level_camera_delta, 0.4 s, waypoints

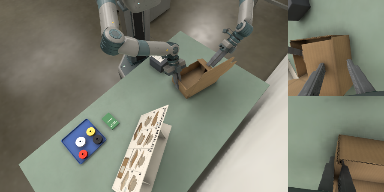R 179 975 585, 24 88 -41, 86 1 51, 9. L 389 917 706, -54 78 -33, 66 63 40, 55. Base. Camera 1000, -4 88 47, 100 5 0

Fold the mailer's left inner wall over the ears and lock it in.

R501503501500500500498 L493508496513501479473 B500500499
